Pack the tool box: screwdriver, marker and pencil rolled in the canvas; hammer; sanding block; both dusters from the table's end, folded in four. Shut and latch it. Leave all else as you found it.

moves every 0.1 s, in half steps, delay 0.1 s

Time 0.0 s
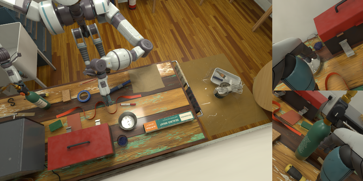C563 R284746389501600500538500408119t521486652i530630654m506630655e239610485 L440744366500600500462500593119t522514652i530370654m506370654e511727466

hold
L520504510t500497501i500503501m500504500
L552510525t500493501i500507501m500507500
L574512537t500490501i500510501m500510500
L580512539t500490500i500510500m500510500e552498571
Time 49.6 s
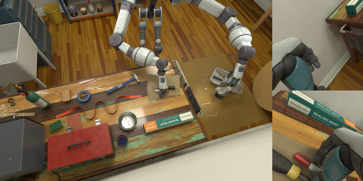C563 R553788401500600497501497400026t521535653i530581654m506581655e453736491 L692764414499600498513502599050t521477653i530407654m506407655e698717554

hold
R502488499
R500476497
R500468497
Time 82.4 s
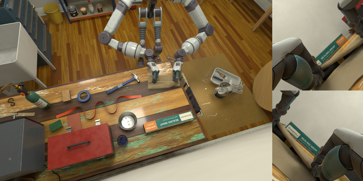C563 R539787425501572430527433431000t521547654i530561655m505557653e421757521 L584785426501572430525567569000t520449653i531441654m506438653e674766563

R500496500t501498498i499510499m500515501 L500500500t502506500i500488501m500488501
R501496502t500490500i500516501m500515501 Lt502514501i500484501m500485501
R500496503t501488501i500517500m501518502 L500496500i500485502m500486502e505494496
R500496503t500497501i500504500m501504501 L500496503t500503501i499497500m500498501e506492495
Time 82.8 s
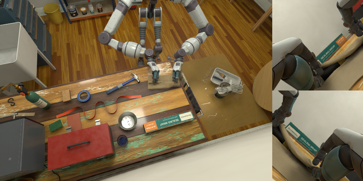C563 R539786426501572430526433431016t521540653i530577655m505575654e421757521 L584785426501572431525567570015t522460653i531425655m506423654e674766563

R499496511506500501500t500499500i500500499m501502501 L501494512503500500500t500501500i499499499m500501500
R500496523508500501500t500498500i500501500m500502500 L500496520507500500500t500503500i499497499m500499500
R501494527508500501500t500493500i500507500m500507500 L499494526510500500500t500508500i499491500m500493500
R501496527510500500500 L498494527510500500500
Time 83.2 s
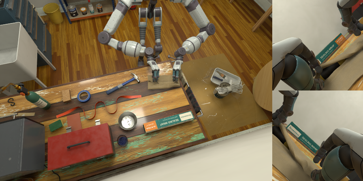C563 R538785430501575434527436428023t521537653i530580654m506579654e420756522 L584784430501575434525564573022t521463653i530421654m506420655e677763563

R499494526510500500500i500503500e493490498 L499494526510500500500i500496500
R501494524510500500500e494488495 L501494524511500501500t500501500i500499500m500499500
R500484520516500501500t500497500i500502500m500503500 L500484520517500502500t500503500i500498500m500498500
R499476516523502500500 L499476516523500500500
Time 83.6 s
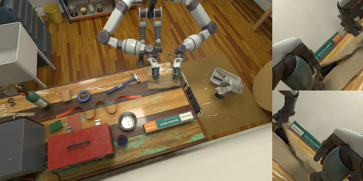C563 R538783435501580441527443423030t521533653i530583654m506583654e419753521 L584782435500581441525557578030t521467653i530417655m506416655e680759562

R499470511527502499500 L500472513527500499500
R500470510528500501500 L500472513528500501500
R501468512528500501500e501464472 L500470513528500501500
R500468513528500501500e502464473 L500472513527500499500
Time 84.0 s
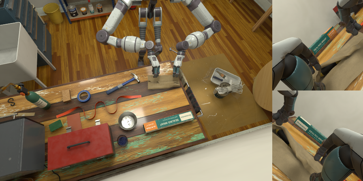C563 R538777439500591458526460412034t521531653i530585654m506585654e419747516 L584777439500591458525541588034t521469653i530415655m506415655e683750555

R500468513526500501500e503466475 L500472510527500499500
R501474512526500501500 L500474510526500501500
R500484507 L500482507516500501500
R498492501506500501500 L500494503
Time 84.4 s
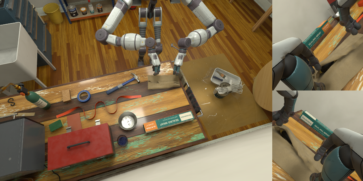C563 R538772441500596473527474407034t521531653i530585654m506586654e420741511 L584772442500596473525526593034t521469653i530415655m506415655e683744549

hold
R500500500
R502504499502500499500t500502500i500499500m500499500 L500504500503500500500t500498500i500502500m500502500
R502518499509500498500t501504500 L496518501510500500500t500496500e496494488
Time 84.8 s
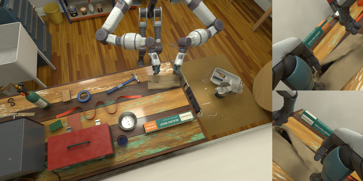C563 R538772442500597475527475407034t521531653i530585654m506585654e420741511 L583772442500597474525525594033t521469653i530416655m506415655e683744549

R499534498516500501500t501514497i500492498m500496499 L490532500516500501500t501487497i500508498m500504498
R498542497520500500500t500501500i500498500m500498500 L487540500520500500500t500499500i500501500m500501500
R498544497521500501500t500506498i500496499m500497499 L488542501521500501500t501494499i500505499m500503499
R498542497521500501500t500495501i500503501m500500501 L490542503521500501500t500505502i500497501m500499501
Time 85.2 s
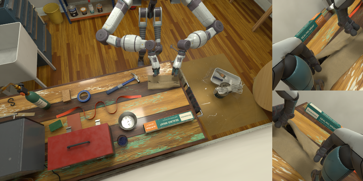C563 R538781442500599488527489404023t522538652i530580654m506582654e421743511 L581780443500599488525511596023t522462652i530420654m506418654e680744544

R499540498520500500500t500496501i500502501e506500495 L490540503520500500500t500504501
R499532498512500499500 L493532500m500499501
R499524498 L497524500503500500500
R500520503 L500520503
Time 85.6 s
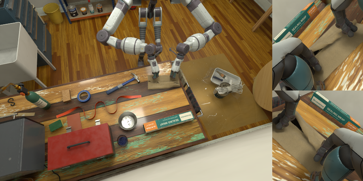C563 R538788442500600498527498404028t521534653i530583655m506583655e422744511 L580788444500600497525503597028t521466653i530418655m506418655e677746542

R500516500 L501518502
R500512500 L502512499
hold
hold
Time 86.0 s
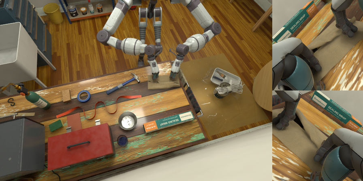C563 R538790442500600497527497404027t521535653i530583655m506583655e422745511 L580789444500600497525503597028t522467653i530418655m506418655e677747543

L500506500
Rt500500501i500498500m500498500 Lt500498500i500502500m500502500
Rt500504501i500495500m500494500 Lt500494500i500505500m500506500
Rt500504500i500494500 Lt500495500i500505500
Rt500506500i500494500m500494500 Lt500494500i500505500m500506500
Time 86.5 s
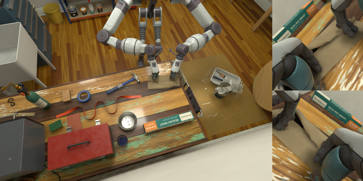C563 R538790442500600497527497404021t521536654i530578655m506578655e422745511 L580789444500600497525502597022t521465654i530422655m506423655e677747543

Rt500507500i500494500m500494500 Lt500494500i500505500m500506500
Ri500494500m500494500 Lt500494500i500505500m500506500
Rt500508499i500494499m500494499 Lt500493500i500506500m500506500
Rt500508499i500494500m500494500 Lt500492499i500506500m500506500
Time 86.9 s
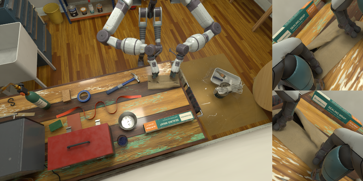C563 R538790442500600498527498404009t521541654i530571655m506570655e422745511 L580789444500600498525502597012t521461654i530428655m506430655e677747543

Rt500508499i500495500m500495500 Lt500491499i500506500m500506500
Ri500495500m500496500 Lt500491499i500506500m500506500
Rt501506500 Li500506499m500506499
Rt501505499i500497499m500498499 Lt500493499i500506499
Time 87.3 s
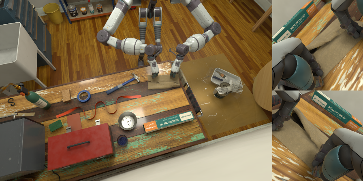C563 R538790442500600497527497404000t521547654i530565655m506565655e422745511 L580789444500600497525503597000t521453654i530436655m506438655e677747543

Rt502516494i499490496m500494497 Lt500493499
Rt504527488i499482492m501490495
Rt505533484i499477489m501489495 Lt501493499i500502499
Lt502484495i500510496m500504498
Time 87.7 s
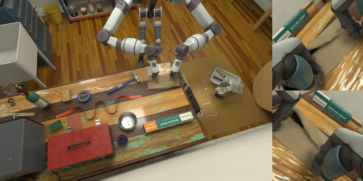C563 R538790442500600497527497404000t521553652i530563654m506560652e422745511 L580789444500600497525503597000t521452654i530437655m506439654e677747543

Lt503472489i499519492m501508496
Lt505463482i498525488m501511493
Lm501510494
R499502498t506530486i499478490m501493496 L500504497t506466484
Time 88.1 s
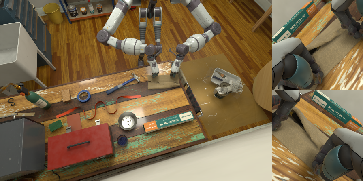C563 R538790442500600497527497404000t520553652i529563654m506559652e422745511 L580790444500600497525503597000t520448653i530438655m505442653e677747543

R498494494t504519491i500487494m501500498 L501498494t504478490i499514494m501502498
R500488490498500501500t502498499i500508501m500514502 L501490492t502501498i500493500m499486502
R501482489t501482501i500516501m499520503 L500484490497500500500t501516500i500483500m499480501
R501482492497500500500t501481502i500517500m500514501 L498482491t501519501i500483500m500484501
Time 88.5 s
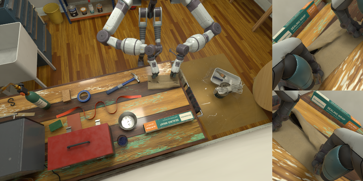C563 R538788440500600496527497404002t521549651i530570655m506572654e423744510 L580788442500600497525503597001t521451652i530431655m505429654e677747542

R500490490i500512500m500510500 L497490490t500515501i500487500m501488500e500492490
R499500486 L499500486
R499506483 L499504483
R501506484 L498504484
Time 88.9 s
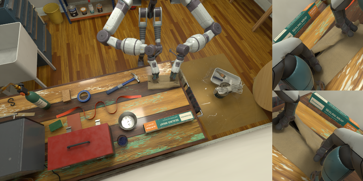C563 R538787438500600496527496404027t522534653i530582655m506582654e423744510 L580787440500600496525504597028t521466653i530418655m506418654e676746540

R501508492 L498508491
R500512497e502498499 L500512497
R501514502 L500514500
R500512500 L500512500
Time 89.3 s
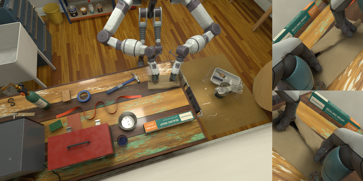C563 R538789436500600495527496404028t522534653i530582655m506582654e424744510 L579789438500600496525504597028t521466653i530418655m506417654e675747540

R500510500 L500508500
R500506500
hold
Lt501501501
Rt500501500i500497500m500499500 Lt501499501i500502500m500501501
R500506497t500505500i500494500m500496500 L500506497t501496500i500505500m500504500
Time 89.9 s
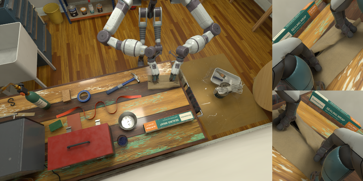C563 R538790437500600496527496404027t522535653i530582655m506582654e424744510 L579789438500600496525504597027t521466653i530418655m506417654e675747540

R501506494i500494500m500496500 L501508494t501495500i500505500m500505500
R501506492i500494500m500495500 L500508493t500495500i500505500m500505500
Rt500505500i500494500m500495500 L500508493t500495500i500505500m500505500
R500506493i500494500m500495500 L500508493t500495500i500505500m500505500
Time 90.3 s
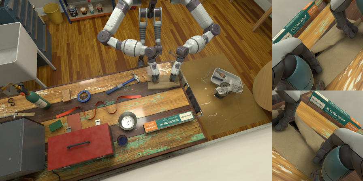C563 R538790436500600496527496404016t521538653i530574655m506576654e424744509 L579789438500600496525503597017t521462653i530425655m506424655e674747539

R501506492t500505500i500494500m500495500 L500508493t500495500i500506500m500505500
R501506492t500506499i500493499m500495500 L500508493t500494500i500506500m500505500
R500506493t500506499i500493499m500495500 L500508493t501494500i500506500m500505500
R500506493t500505500i500494500m500495500 L500508493t501494500i500506500m500505500
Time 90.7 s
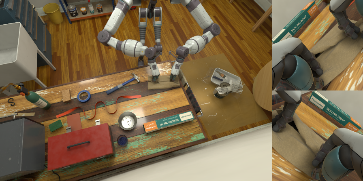C563 R538790435500600496527496404003t521544653i530565654m506569654e425744509 L579789436500600496525503597005t521456654i530432655m506430655e674747539

R501506494t500504500i500496500m500495500 L498508494t500494500i500506500m500505500
R501506494t500504500i500496499m500495500 L499508496t500493500i500506499m500505500
Rt500506500m500495500 Lt500493499m500505500
Rt500506500m500496500 Lt501494499m500501500
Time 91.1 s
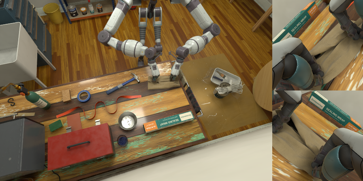C563 R539790434500600496527496404000t521546654i530561654m506563655e425744509 L579789436500600496525504597000t521451654i530437655m506436655e673747538

R499506498t500507499 Lt502483495i499511496m500504498
Rt500509499 Lt504471488i498519492m500508495
Rt501515495i499492497m501496498 Lt505462482i498525488m501512493
Rt503528489i498483493m501492496
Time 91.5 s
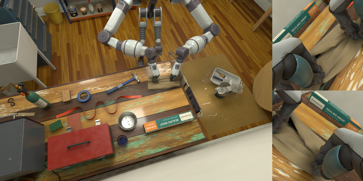C563 R539790434500600496527496404000t521550654i531563655m506561654e425744509 L579790436500600496525504597000t520445653i533441654m506439653e673747538

Rt505537482i498475488m501488493 Li495520490
Rm501489494 Lt507468484i497523489
Ri499475488
Rt506534484
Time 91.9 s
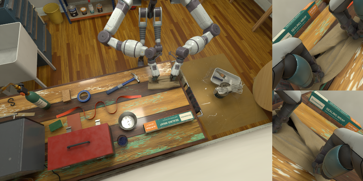C563 R538790434500600495527496404000t520553653i530563655m507559654e425744509 L579790436500600496525504597000t519445652i530439654m506438653e673747538

hold
hold
R502494499503500500500 L500496497
R502486499506500501500 L500486497504500499500
R500480497506500501500 L502480496506500501500
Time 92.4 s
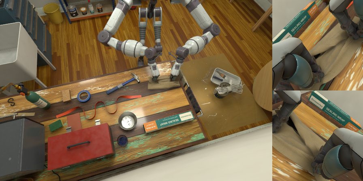C563 R539789434500600497527497404000t521553653i530562655m507559654e425743508 L579789436500600496525503597000t518445652i530439654m506438653e673747537

R498478497506500501500 L501478494506500501500
R498474491507500500500 L501476492510500500500
R501474484510500500500 L499474486512500499500
R501476482513500500500t501499500i499500500m499504501 L499476483511500501500
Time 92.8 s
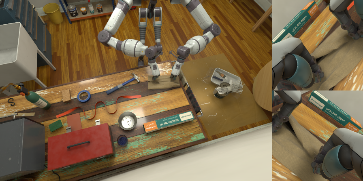C563 R538784432500600502527502404000t521553653i530562655m507559654e427740505 L579784434500600503525498597000t518445652i530439654m506438653e672744533

R501478482513500500500i499502500m499505501e511476479 L498478481511500501500t503503501i500496500m500497501
R502478476513500500500 L500478477513500500500
R501480472516500501500i500500499m499503500 L501480472514500499500t502504501i500497500m499497501e478476461
R498482468517500499500t501508498i500495498m500499499 L500480467517500499500t503491496i499507497m499502499
